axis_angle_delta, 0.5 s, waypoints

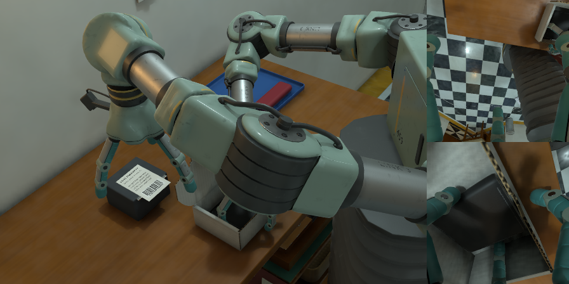R 388 -141 25, 0 -1 -100, 17 99 -1, 98, tips 0 -59 146, 46 26 147, -50 32 146. L 551 61 380, 0 0 -100, 0 -100 0, 142, tips 0 82 147, 71 -41 147, -71 -41 147. Base. Camera 394 689 963, 5 -76 -65, -100 0 -9

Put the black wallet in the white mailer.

right position: 0.0 0.0 -0.3; rotation: 0.31 -0.95 -0.10 0.1; gripper: 11.8; thumb: 0.0 -0.9 0.0; index: 1.2 0.7 0.0; middle: -0.9 0.4 0.0
left position: 0.0 0.0 0.0
base: 0.0 0.0 0.0
